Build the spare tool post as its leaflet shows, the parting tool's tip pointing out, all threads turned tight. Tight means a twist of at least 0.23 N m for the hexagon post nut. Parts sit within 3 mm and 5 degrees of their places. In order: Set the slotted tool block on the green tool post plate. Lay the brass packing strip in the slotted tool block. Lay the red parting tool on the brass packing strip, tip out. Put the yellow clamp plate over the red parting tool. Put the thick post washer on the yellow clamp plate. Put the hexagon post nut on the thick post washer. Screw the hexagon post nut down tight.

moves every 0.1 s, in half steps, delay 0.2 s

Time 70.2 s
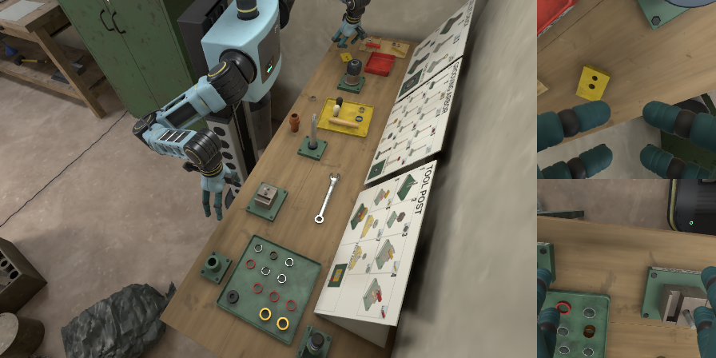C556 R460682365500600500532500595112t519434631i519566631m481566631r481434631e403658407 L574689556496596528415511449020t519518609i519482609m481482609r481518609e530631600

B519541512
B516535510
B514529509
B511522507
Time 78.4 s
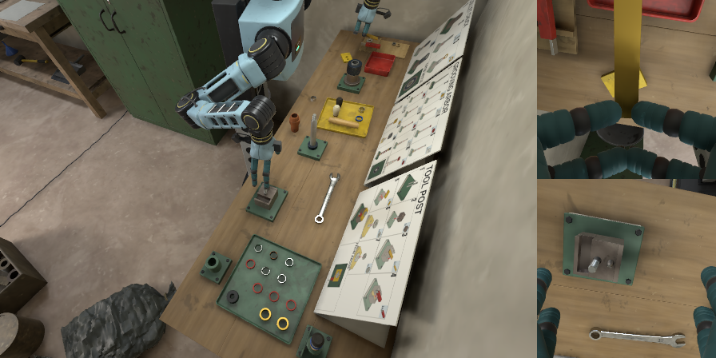C556 R483682383500600500527500596112t519434631i519566631m481566631r481434631e427658424 L581684560485598516471511405006t519511609i519489609m481495607r481506607e553637618

L475488490499490503500
hold
Lt500496497i500507495m500504497r500496497
Lt500497498i500505496m500502499r500498499
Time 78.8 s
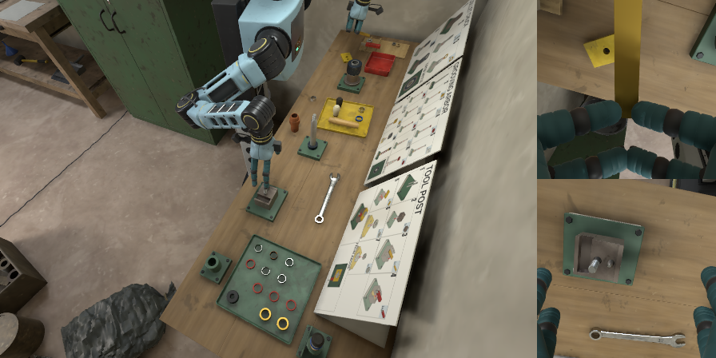C556 R483682383500600500527500596112t519434631i519566631m481566631r481434631e427658424 L573680557482597515479511403006t519511609i519489610m481495607r481506607e553636619

hold
B499498499
B497494498
B494487496
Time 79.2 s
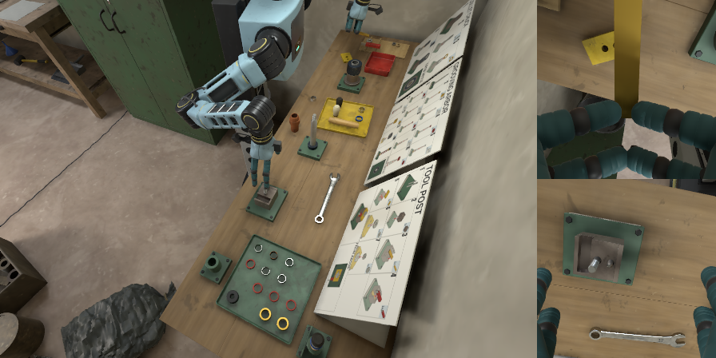C556 R483682383500600500527500596112t519434631i519566631m481566631r481434631e427658424 L573680557482597514480511403006t519511609i519489609m481494608r481507608e553636618

B490479494
L494496494 B487472492
B484465490
B481459488
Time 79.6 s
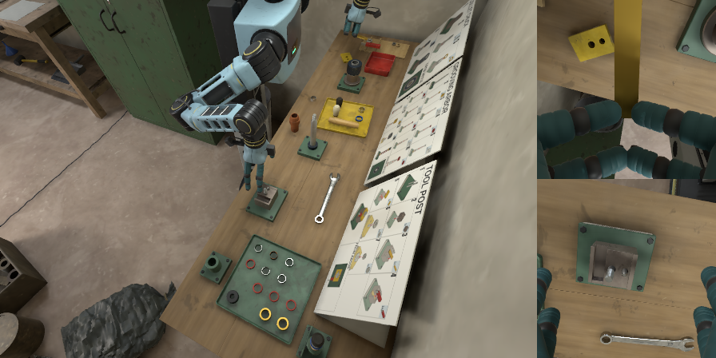C556 R475682376500600500529500596112t519434631i519566631m481566631r481434631e419658418 L568680549482597514478510403006t519511609i519489609m481494608r481507608e549636610

B478454486
B475450484
B473445483
B472442482
